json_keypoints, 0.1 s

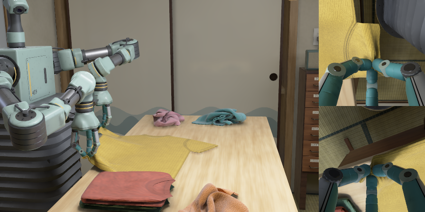R 361 -187 875, 1 0 -100, 78 63 0, 3, tips 0 -10 144, 8 5 143, -8 4 143. L 307 125 895, 0 0 -100, -87 -50 0, 1, tips 0 10 144, 7 -4 144, -7 -4 143. Base. Camera 850 -1367 1290, -19 96 -20, 98 19 -3
{"right": {"points": [360.6, -186.8, 995.1, 352.3, -194.4, 875.0, 370.2, -179.9, 875.1], "thumb": [0.0, -10.3, 144.1], "index": [8.2, 4.9, 143.4], "middle": [-7.6, 4.1, 143.1]}, "left": {"points": [306.8, 125.1, 1015.0, 297.7, 119.7, 895.0, 316.1, 130.4, 895.0], "thumb": [0.0, 9.6, 143.6], "index": [7.1, -4.1, 143.6], "middle": [-7.1, -3.7, 143.2]}, "base": [0.0, 0.0, 0.000]}

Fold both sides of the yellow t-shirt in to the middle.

{"right": {"points": [355.7, -186.8, 997.8, 345.3, -196.8, 877.8, 367.1, -177.3, 877.8], "thumb": [0.0, 7.6, 133.1], "index": [-13.5, -8.0, 127.1], "middle": [13.4, -7.5, 127.7]}, "left": {"points": [296.9, 125.5, 1023.9, 283.5, 117.8, 903.9, 310.1, 133.1, 903.9], "thumb": [0.0, -6.6, 133.8], "index": [-14.8, 8.0, 126.2], "middle": [13.9, 8.1, 127.6]}, "base": [0.0, 0.2, 0.000]}
